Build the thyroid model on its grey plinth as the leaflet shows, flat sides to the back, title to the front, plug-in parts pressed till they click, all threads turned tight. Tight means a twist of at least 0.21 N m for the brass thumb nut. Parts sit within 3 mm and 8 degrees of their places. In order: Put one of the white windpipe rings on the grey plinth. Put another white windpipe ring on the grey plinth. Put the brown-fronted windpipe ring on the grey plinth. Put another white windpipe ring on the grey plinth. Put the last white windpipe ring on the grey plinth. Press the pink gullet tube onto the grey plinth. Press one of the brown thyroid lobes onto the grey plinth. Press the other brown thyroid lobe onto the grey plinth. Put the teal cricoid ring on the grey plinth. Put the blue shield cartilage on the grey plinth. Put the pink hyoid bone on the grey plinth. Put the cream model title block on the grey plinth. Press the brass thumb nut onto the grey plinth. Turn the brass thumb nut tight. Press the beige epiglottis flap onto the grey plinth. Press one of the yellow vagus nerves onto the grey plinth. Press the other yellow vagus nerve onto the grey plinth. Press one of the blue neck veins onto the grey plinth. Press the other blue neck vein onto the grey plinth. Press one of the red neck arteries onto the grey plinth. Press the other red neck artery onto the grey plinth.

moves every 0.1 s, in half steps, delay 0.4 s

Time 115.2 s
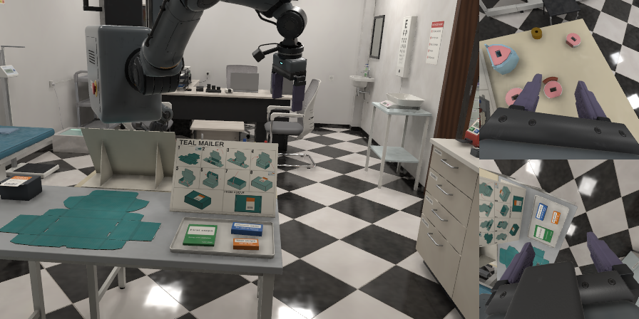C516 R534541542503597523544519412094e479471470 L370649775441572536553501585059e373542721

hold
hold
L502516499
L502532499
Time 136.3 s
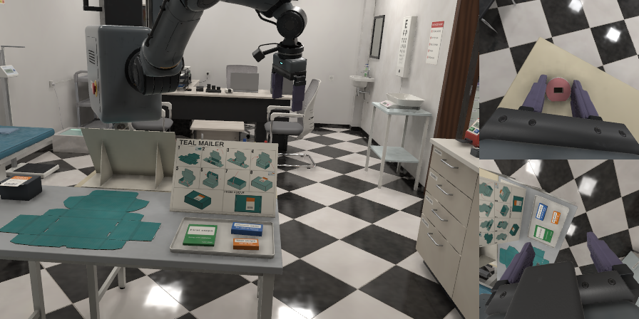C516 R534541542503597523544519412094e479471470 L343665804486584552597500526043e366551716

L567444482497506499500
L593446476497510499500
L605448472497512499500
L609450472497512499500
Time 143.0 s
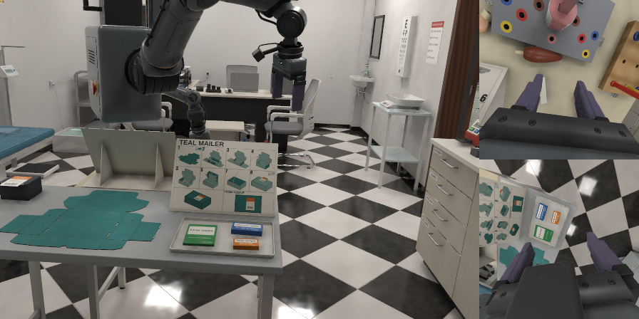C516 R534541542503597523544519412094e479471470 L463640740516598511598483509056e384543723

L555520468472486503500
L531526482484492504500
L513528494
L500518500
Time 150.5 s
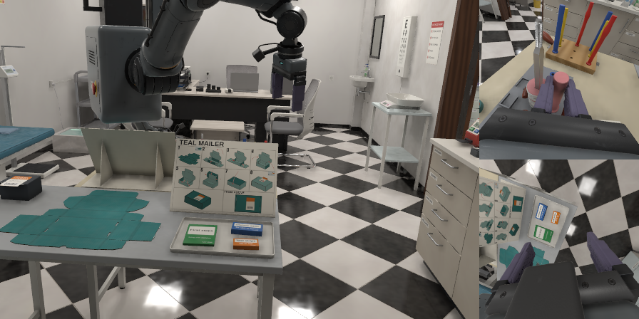C516 R534541541503597523544519412094e479471470 L457639761590539519520501402022e367549717

hold
L502490504500500500510
L502490504500500500507
hold
L499494503
L494496496
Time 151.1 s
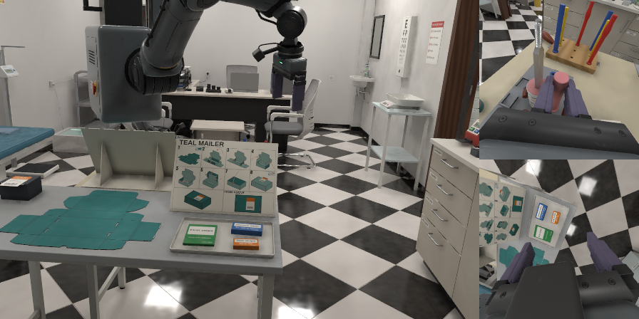C516 R534541541503597522544519412094e479471470 L457639761590539519520501402022e366548717

L496476496498500501500
L498450501497500504500
L499430503497500513500
L498430501494500528500
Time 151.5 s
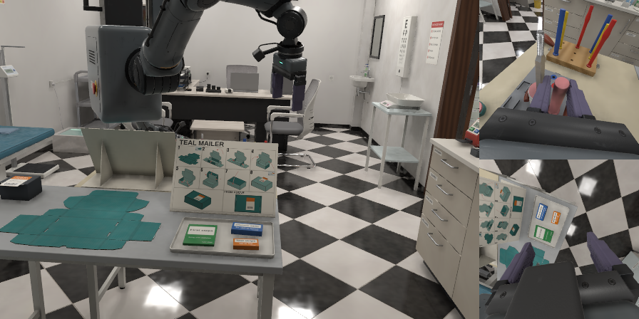C516 R534541542503597523544519412094e479471470 L458637762590539519520501402030e366547718

L496446500489500546500
L492460497488502555500
L489464496488502555500
Re499500498 L487466497488500555500e509482504
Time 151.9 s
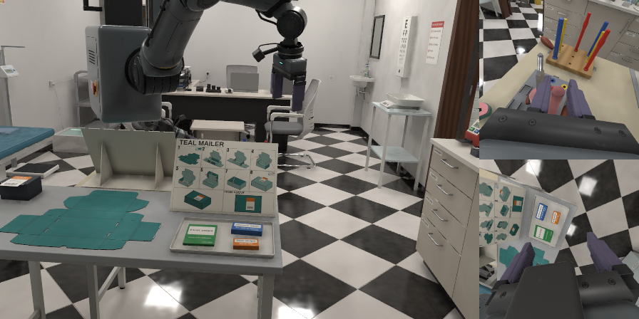C516 R534541541503597523544519412094e479471470 L457627762588543519521500402029e363535719

L489466496488500551500
L489468496489500544500
L492470497493500535500
L494476496495500525500
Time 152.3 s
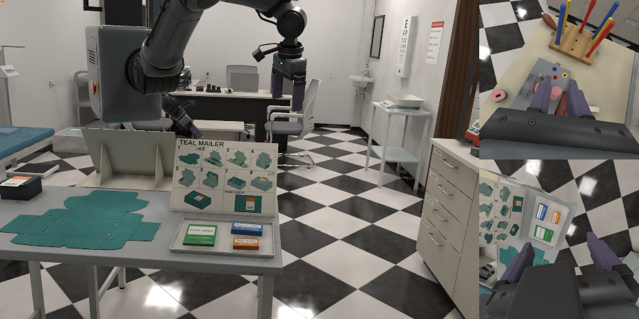C516 R534541542503597523544519412094e479471470 L456617761566574514520500402029e359519719

L499488498
L500500500497500504500
hold
L502502499
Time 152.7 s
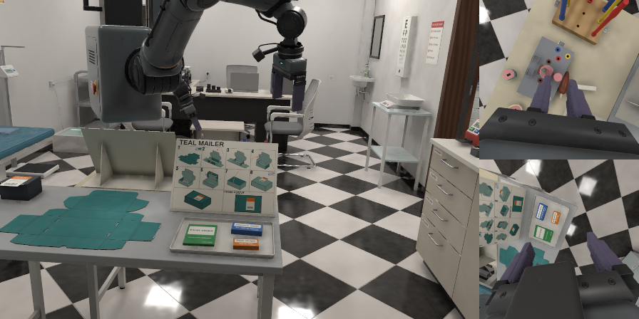C516 R534541542503597523544519412094e479471470 L453609761539592509520501402029e364524721

B501500499
B508500495
B519500488
B531500480
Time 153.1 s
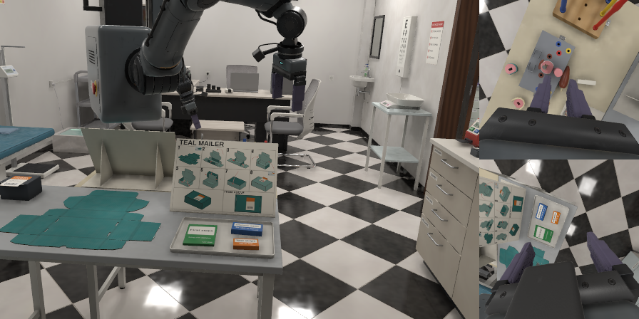C516 R534541542503597523544519412094e479471470 L453607761534594507520500402029e366528721

B541500474
B549500468
B556499464
B561498461
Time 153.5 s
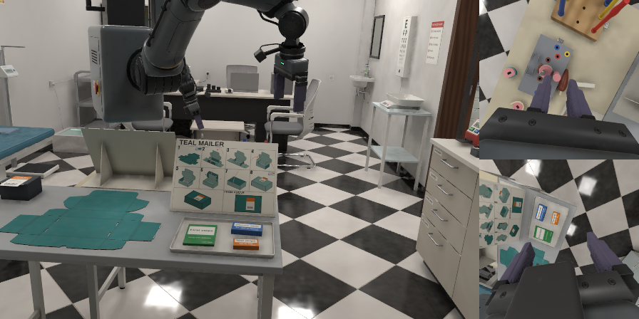C516 R537541541503597522543519412094e481471471 L459608761534594507519500402029e372528724

B563498459
B563498459
B561499461
B556499464
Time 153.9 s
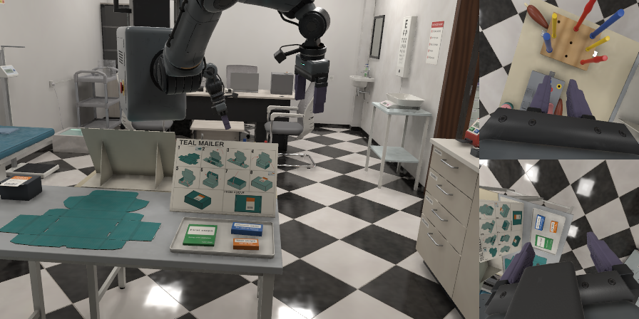C516 R552541538505597522534519408094e489471473 L496608765534594503509500400029e405528735

B550499467
B541499473
B531500479
B520500487
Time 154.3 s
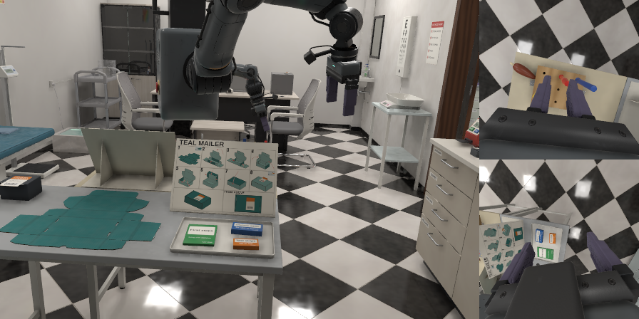C516 R572541531508597521522519404094e501471475 L544607763534594499497500400029e451528746

B509500494
hold
hold
hold
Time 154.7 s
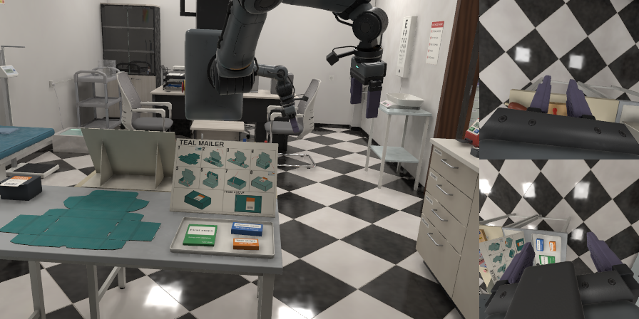C516 R584541525510597521514519403094e509471476 L577607759534594496488500401029e482528749

hold
hold
hold
L486504514
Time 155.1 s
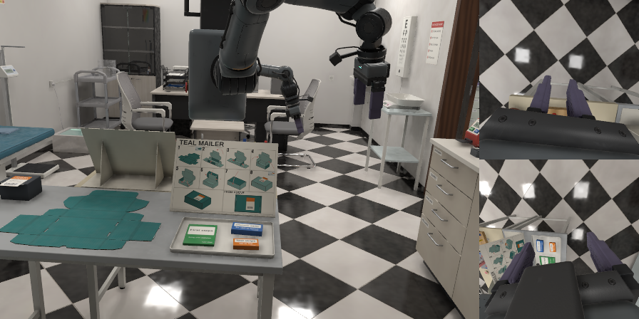C516 R585541524510597520513519403094e510471476 L581608758534594496487500401029e486528750

L472510529500496500500
L464514535494478503500
L465514533490460504500
L468514530487446504500
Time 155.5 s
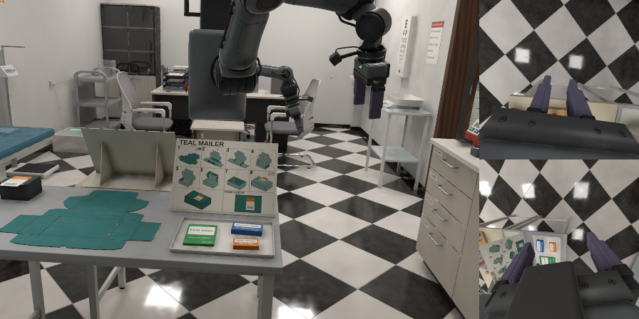C516 R585541524510597520513519403094e510471476 L581608758534594496487500401029e486528750

L469516529486440506500
L475514526487438504500
L478516523487436504500
L479516522489436503500
